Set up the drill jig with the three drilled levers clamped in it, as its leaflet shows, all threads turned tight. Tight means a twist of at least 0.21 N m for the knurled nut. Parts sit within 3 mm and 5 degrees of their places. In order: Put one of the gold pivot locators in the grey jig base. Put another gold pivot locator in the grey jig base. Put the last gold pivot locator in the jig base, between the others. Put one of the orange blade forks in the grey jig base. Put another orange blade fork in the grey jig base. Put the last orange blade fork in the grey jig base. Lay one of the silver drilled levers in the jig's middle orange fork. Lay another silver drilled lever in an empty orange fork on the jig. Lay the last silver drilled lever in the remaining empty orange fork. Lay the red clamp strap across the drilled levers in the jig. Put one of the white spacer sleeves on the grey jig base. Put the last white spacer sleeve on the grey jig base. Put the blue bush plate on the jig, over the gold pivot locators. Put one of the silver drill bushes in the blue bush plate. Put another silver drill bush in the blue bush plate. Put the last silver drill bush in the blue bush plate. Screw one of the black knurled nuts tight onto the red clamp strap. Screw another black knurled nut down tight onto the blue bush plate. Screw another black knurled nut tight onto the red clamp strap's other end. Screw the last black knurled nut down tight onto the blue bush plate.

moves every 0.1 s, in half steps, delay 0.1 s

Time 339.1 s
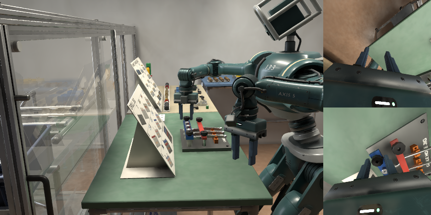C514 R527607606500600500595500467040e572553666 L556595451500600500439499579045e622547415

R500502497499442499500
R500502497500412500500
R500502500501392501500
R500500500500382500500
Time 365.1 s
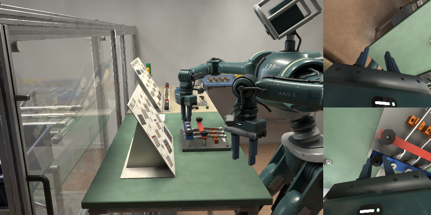C514 R527608606499600500556500417031e572551666 L556595451500600500439499579045e622546415

R503500497499538499500
R503500497499568499500
R503500497499592499500
R503500497496608499500
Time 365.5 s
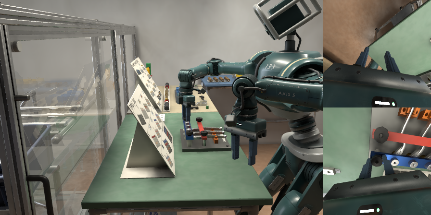C514 R527608606499600500526500403031e572551666 L556595451500600500439499579045e622546415

R503500494496614499500
R503500494496616499500e500500500
R503500494494616500500
R503500494494616500500
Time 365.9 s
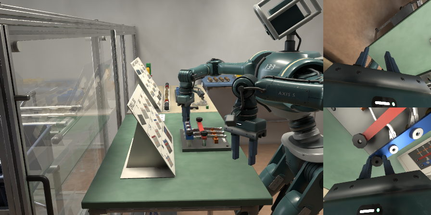C514 R527608606500600501447501415031e572552666 L556595451500600500439499579045e622546415

R502500493494614500500e503500503
R502500493494614500500
R500500492496616501500
R500500492496616501500
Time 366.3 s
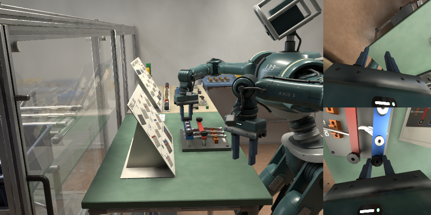C514 R528608607500600501402500481031e572552666 L556595451500600500439499579045e622546415

R500500492496616501500
R499500493497616503500e500498500
R499500493497616503500
R497500491497616503500
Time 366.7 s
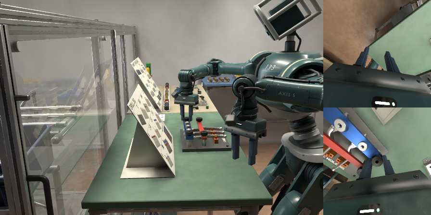C514 R528608607501600501420500559031e572552666 L556595451500600500439499579045e622546415

R496500493497616503500
R496500493497608503500
R496500493497588503500e499496499
R496500496497570503500
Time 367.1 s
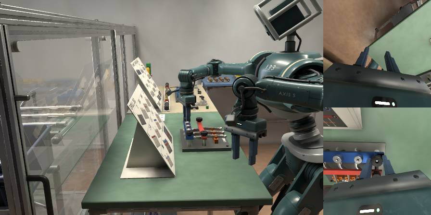C514 R528609606501600501485499599031e572553666 L556595451500600500439499579045e622547415

R496500496497562503500
R496500496497560503500
R496500496499560501500
R496500496499560501500
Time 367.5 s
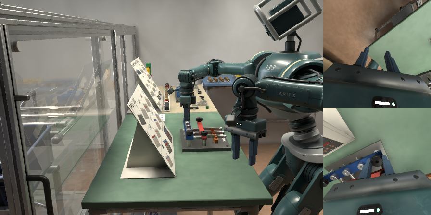C514 R528609606501600501529499596031e572552666 L556595451500600500439499579045e622547415

R496500496499560501500
R496500496499554501500
R497500497499540501500
R500500500500492500500
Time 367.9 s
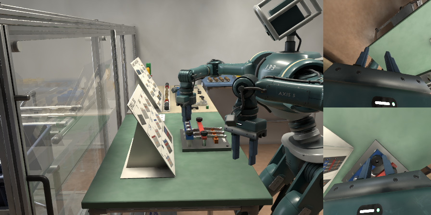C514 R528609606501600500562499578031e571553666 L556595451500600500439499579045e622547415

hold
hold
hold
hold
R500500500500512500500
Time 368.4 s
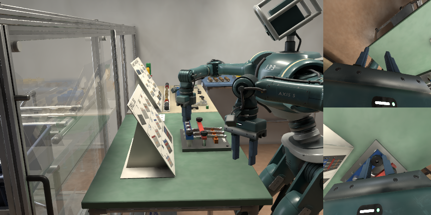C514 R528609606501600500557499582031e572553666 L556595451500600500439499579045e622547415

R500500500500524500500
R500500500500530500500
R500500500500526500500
R500500500500516500500
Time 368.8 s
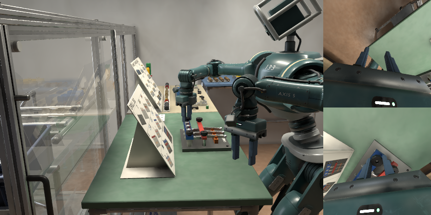C514 R528609606501600500568499573031e572553666 L556595451500600500439499579045e622547415

hold
hold
R500500500500504500525
hold
hold
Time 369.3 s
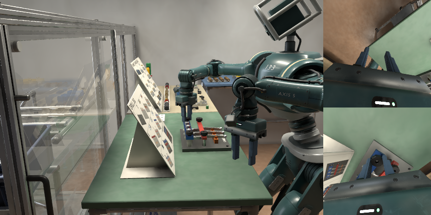C514 R528609606501600500570499571032e572553666 L556595451500600500439499579045e622547415

hold
hold
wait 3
R500498500
R500496500
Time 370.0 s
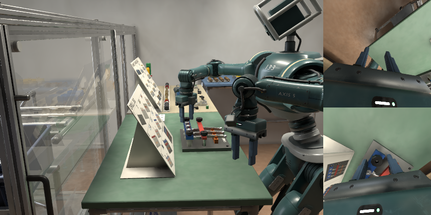C514 R528609606501600500571499570056e572553666 L556595451500600500439499579045e622547415

R500494500500502500500
R500488500500504500500
R500476500500506500500
R503458503500508500500
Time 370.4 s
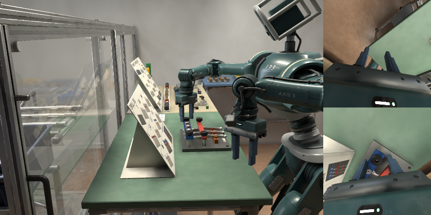C514 R528607606501600500573499569056e572552666 L556595451500600500439499579045e622547415

R507444510500510500500
R516430526500510500500
R530424543500510500500
R544430563500508500500
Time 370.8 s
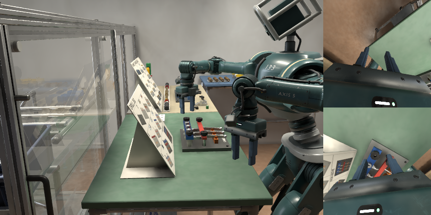C514 R530596608501600500577499564056e574549668 L556595451500600501439499579045e622547415

R554444579500508500500
R562460590500510500500
R563474589501508499500
R547488566501506499500
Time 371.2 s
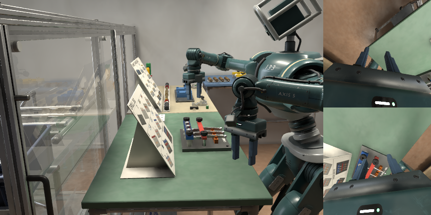C514 R540584624500600500581500559056e590546678 L556595451500600501439499579045e622547415

R526496536501504499500
R510500513
R501500504500502500500
hold
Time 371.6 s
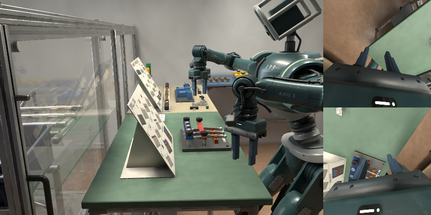C514 R547582633500600500583500556056e600547682 L556595451500600501439499579045e622547415

hold
hold
hold
hold
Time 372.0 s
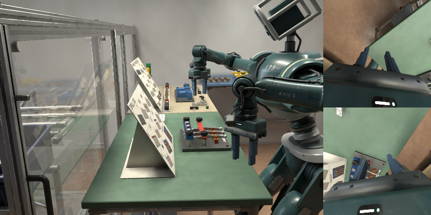C514 R547582633500600500583500556056e601547682 L556595451500600500439499579045e622547415

hold
hold
hold
hold
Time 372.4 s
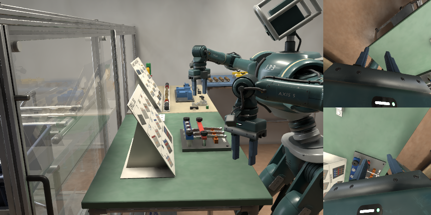C514 R547582633500600500583500556056e601547682 L556595451500600500439499579045e622547415

hold
hold
hold
hold
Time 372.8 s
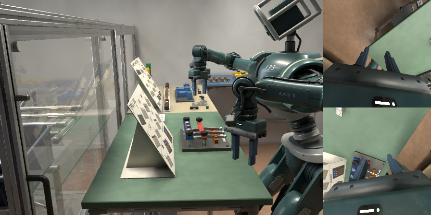C514 R547582633500600500583500556056e601547682 L556595451500600500439499579045e622547415

done
